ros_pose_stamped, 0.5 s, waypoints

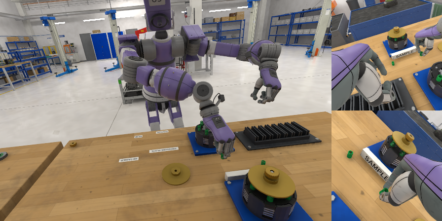R 644 52 53, 1 0 -100, 99 12 1, 0, tips 15 37 124, 16 60 125, 7 44 65, -10 41 57. L 539 260 166, -7 -37 -93, -98 18 0, 7, tips 18 -31 106, 18 -63 108, 6 -43 74, -10 -40 66. Base. Camera 1045 -217 440, -89 18 -41, 24 97 -9
right_pose: {position: {x: 0.6437, y: 0.0522, z: 0.0529}, orientation: {x: 0.662, y: 0.749, z: 0.002, w: 0.001}}
right_gripper: {position: 0.0004}
right_thumb: {thumb_x: 0.0153, thumb_y: 0.0365, thumb_z: 0.1242}
right_index: {index_x: 0.0156, index_y: 0.0599, index_z: 0.1252}
right_middle: {middle_x: 0.0067, middle_y: 0.0440, middle_z: 0.0655}
right_ring: {ring_x: -0.0098, ring_y: 0.0414, ring_z: 0.0571}
left_pose: {position: {x: 0.5387, y: 0.2600, z: 0.1664}, orientation: {x: 0.630, y: -0.752, z: 0.123, w: 0.148}}
left_gripper: {position: 0.0069}
left_thumb: {thumb_x: 0.0178, thumb_y: -0.0310, thumb_z: 0.1060}
left_index: {index_x: 0.0178, index_y: -0.0626, index_z: 0.1079}
left_middle: {middle_x: 0.0064, middle_y: -0.0433, middle_z: 0.0744}
left_ring: {ring_x: -0.0099, ring_y: -0.0403, ring_z: 0.0657}
base: {forward: 0.0000, left: 0.0000, turn_left: 0.000}

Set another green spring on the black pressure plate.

right_pose: {position: {x: 0.5863, y: 0.0666, z: 0.1138}, orientation: {x: 0.525, y: 0.851, z: 0.002, w: -0.002}}
right_gripper: {position: 0.0000}
right_thumb: {thumb_x: 0.0161, thumb_y: 0.0450, thumb_z: 0.1216}
right_index: {index_x: 0.0166, index_y: 0.0527, index_z: 0.1227}
right_middle: {middle_x: 0.0068, middle_y: 0.0450, middle_z: 0.0630}
right_ring: {ring_x: -0.0098, ring_y: 0.0428, ring_z: 0.0556}
left_pose: {position: {x: 0.5386, y: 0.2599, z: 0.1667}, orientation: {x: 0.630, y: -0.752, z: 0.123, w: 0.148}}
left_thumb: {thumb_x: 0.0177, thumb_y: -0.0311, thumb_z: 0.1068}
left_index: {index_x: 0.0178, index_y: -0.0623, index_z: 0.1078}
left_middle: {middle_x: 0.0064, middle_y: -0.0440, middle_z: 0.0739}
left_ring: {ring_x: -0.0099, ring_y: -0.0406, ring_z: 0.0650}
